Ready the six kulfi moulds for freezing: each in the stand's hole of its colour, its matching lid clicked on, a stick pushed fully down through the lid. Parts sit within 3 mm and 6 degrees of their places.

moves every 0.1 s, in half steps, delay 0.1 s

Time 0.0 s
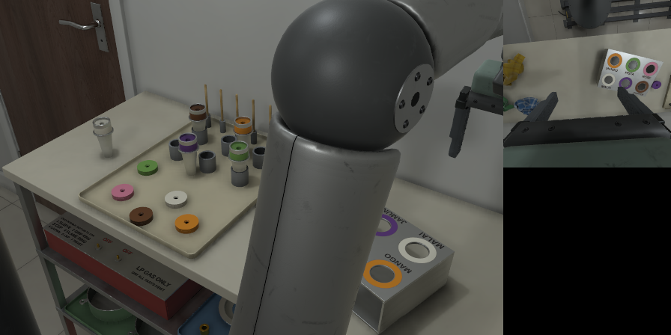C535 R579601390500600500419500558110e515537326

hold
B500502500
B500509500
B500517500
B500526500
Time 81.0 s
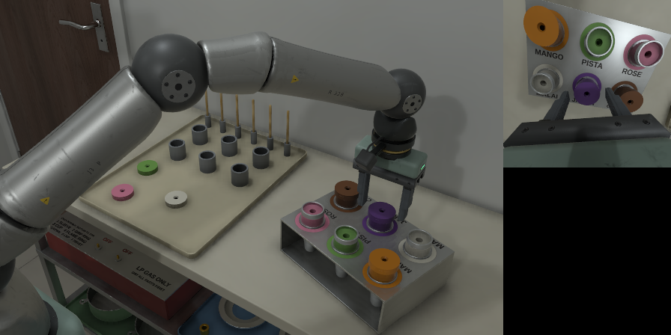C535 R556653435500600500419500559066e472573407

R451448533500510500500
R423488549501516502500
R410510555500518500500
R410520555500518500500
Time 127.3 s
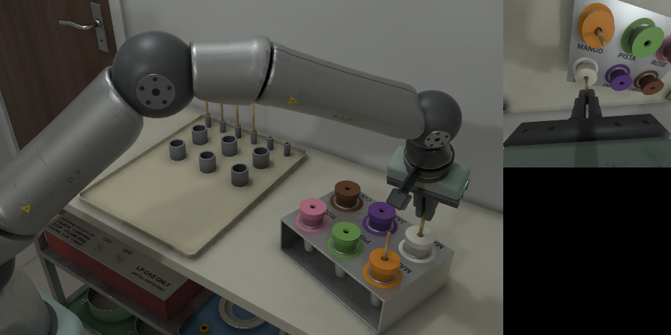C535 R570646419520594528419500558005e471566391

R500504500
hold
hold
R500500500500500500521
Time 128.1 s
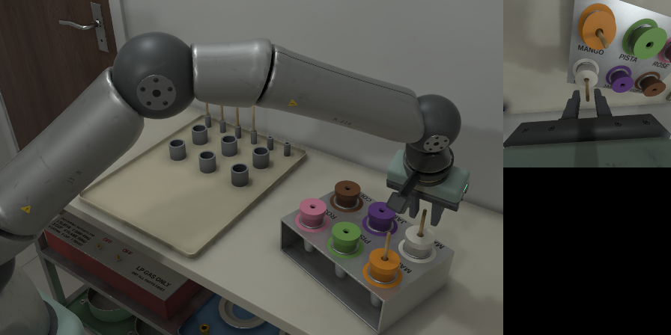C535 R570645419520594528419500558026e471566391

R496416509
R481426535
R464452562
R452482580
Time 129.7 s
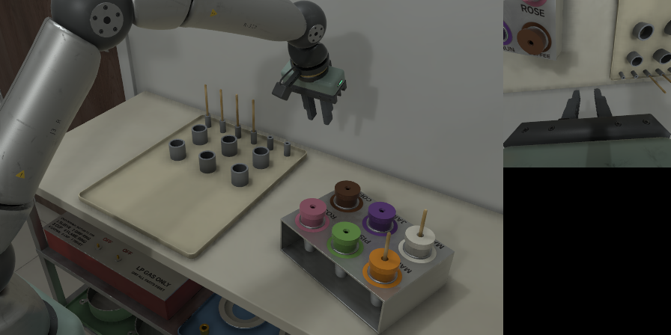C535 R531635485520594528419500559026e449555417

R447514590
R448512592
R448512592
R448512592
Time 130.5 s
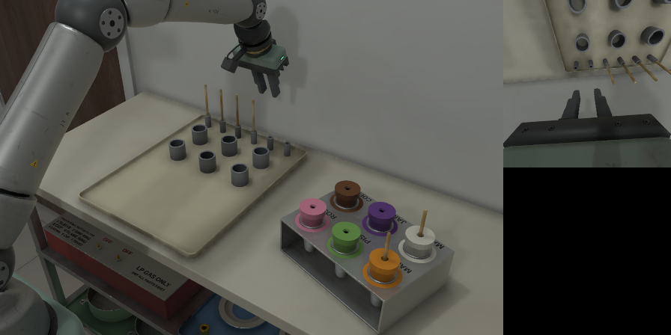C535 R507640526520594528419500558026e441565438

R465524564
R476522540
R487520520
R496510507
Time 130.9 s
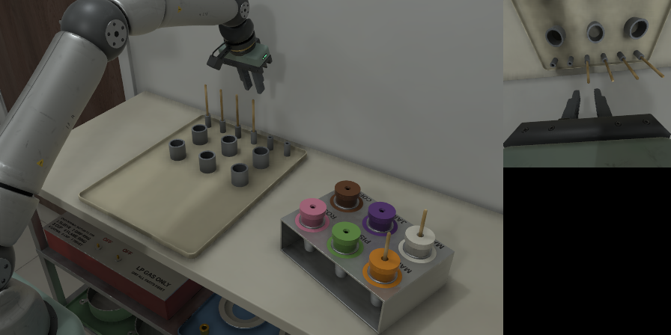C535 R500645538520594527419500559026e439573447

hold
hold
R500510500
R500524500
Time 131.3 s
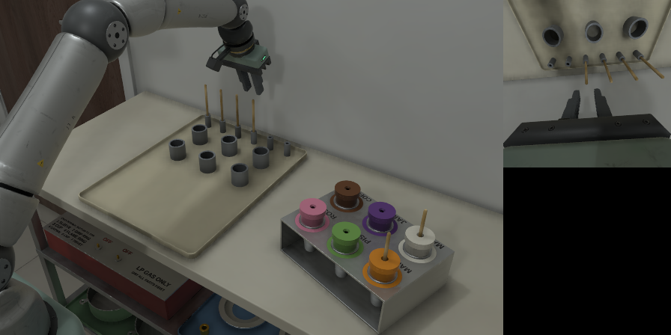C535 R500646539520594528419500558026e439574448

R500540500
R500550500
R500544500
R500528500
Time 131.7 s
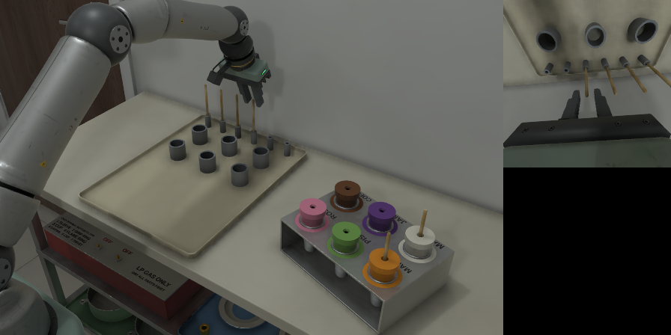C535 R500656539520594528419500558026e440576449

R499512498
R500504500
hold
hold
R500500500500500500474
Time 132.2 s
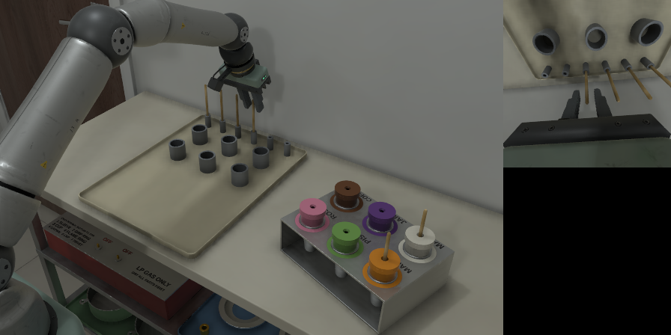C535 R500658539520594528419500558026e440577450

hold
hold
hold
R500498500
R500484500
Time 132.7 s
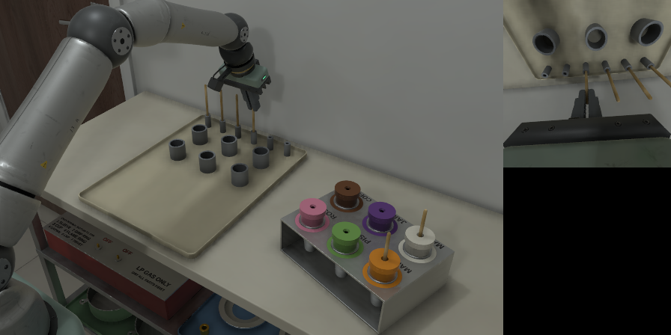C535 R500658539520594528419500558005e440577450

R500466500
R499438498
R502416493
R511418468
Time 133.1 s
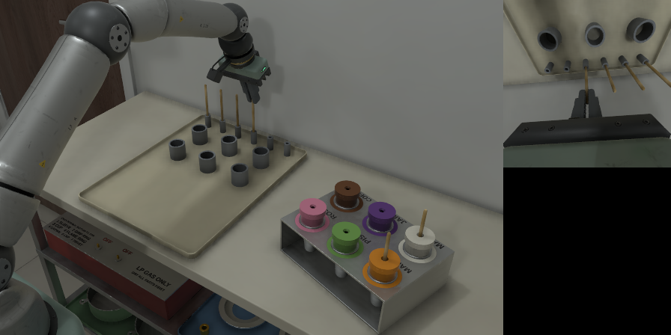C535 R500650539520594528419500558005e439575448

R522438439
R528462417
R531480406
R532486403
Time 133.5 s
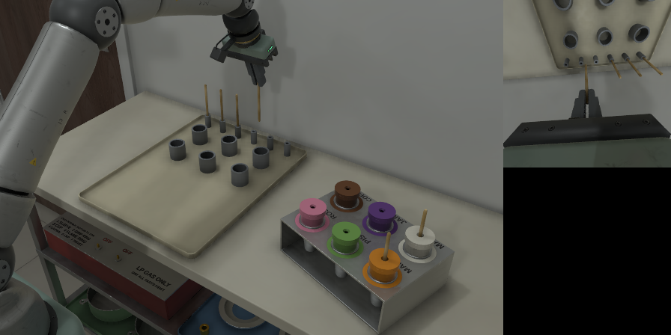C535 R504636526520594528419500558005e439564439

R532488403
R532488401
R532488401
R532488403
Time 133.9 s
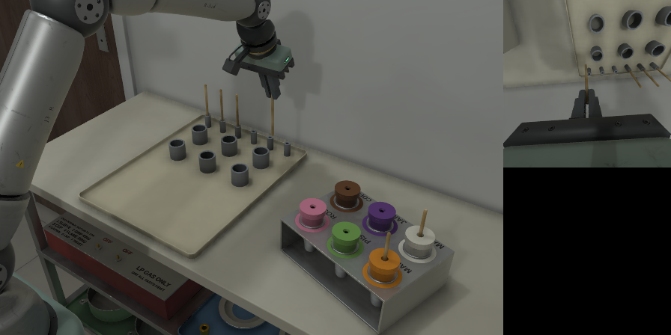C535 R511633505520594528419500558005e439554425

R532488403
R532488403
R534488401
R534488403
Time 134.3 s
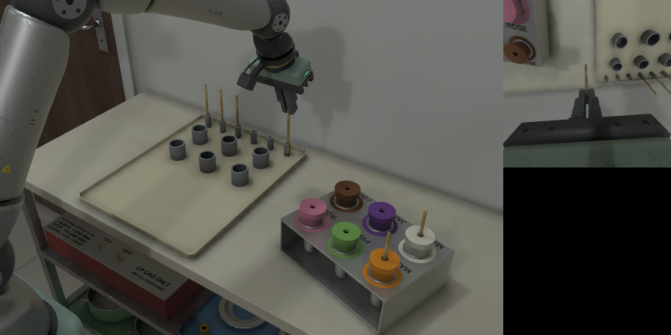C535 R519630483520594528419500558005e439548413

R532486403
R532488403
R532488403
R532488403
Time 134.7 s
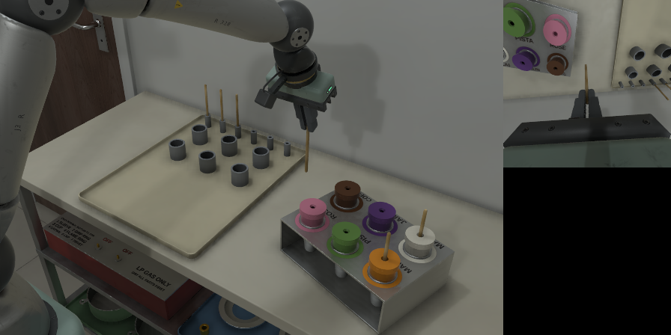C535 R526627461520594528419500558005e438545403

R532488401
R532488403
R533488405
R529496414
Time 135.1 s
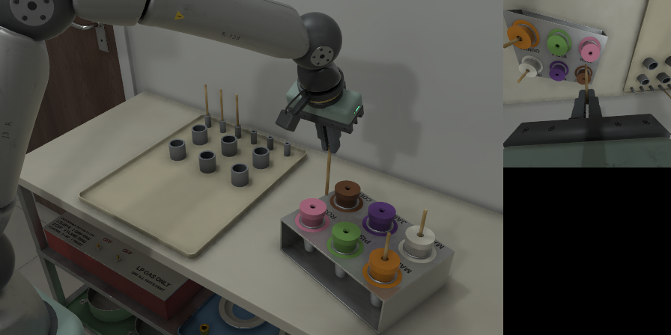C535 R533625439520594528419500558005e439543395

R523506429e511504488
R516512454
R508514477
R504510491
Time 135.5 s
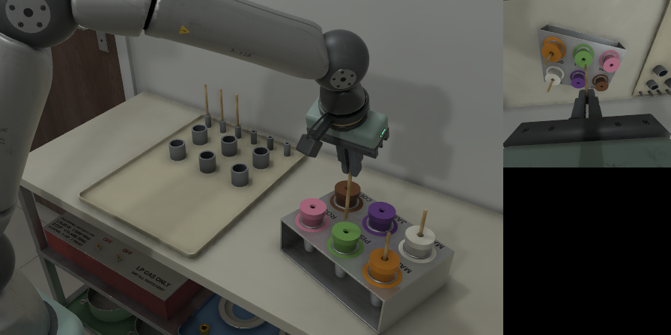C535 R539625423520594528419500558005e441544392

R501504498
hold
hold
R498512501
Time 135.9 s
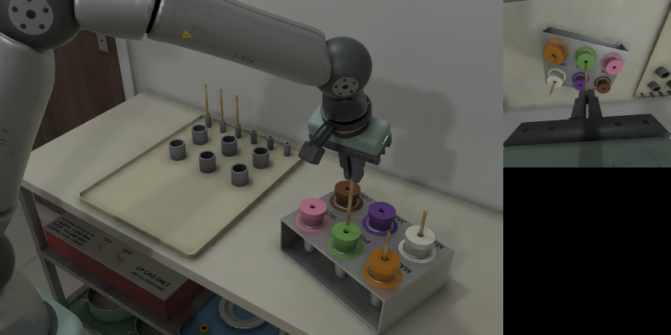C535 R539627422520594528419500558005e442544392

R498526501
R500538500
R500546500
R500562500
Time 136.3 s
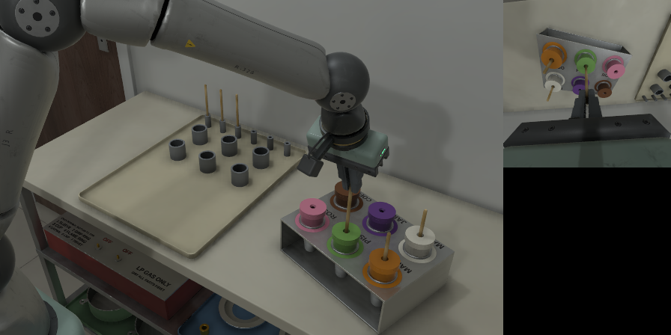C535 R539633422520594528419500558005e443545392

R500572500
R500558500
R500536500
R500516500
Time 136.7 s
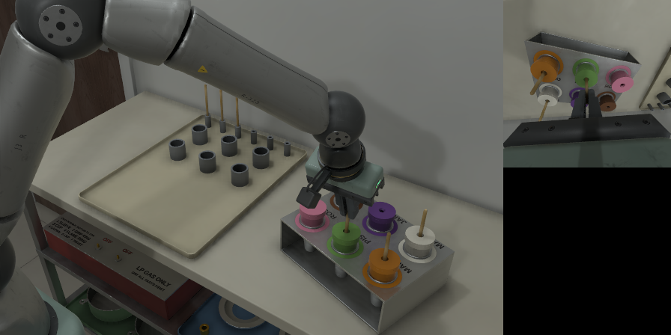C535 R539646422520594528419500558005e448548393

hold
hold
R500502500501500502521
R500498500
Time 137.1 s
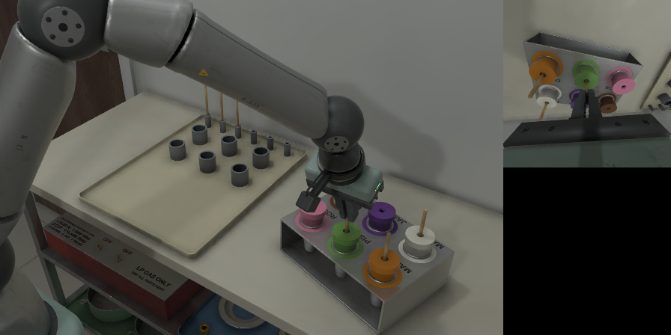C535 R539647422520594528419500558005e449548393

R500484500
R498464501
R498436501
R498416507
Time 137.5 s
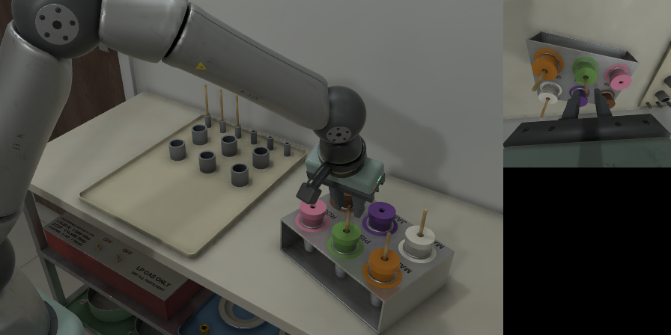C535 R539642422520594528419499558026e448547393

R487426533
R477448563
R470478582
R464502590
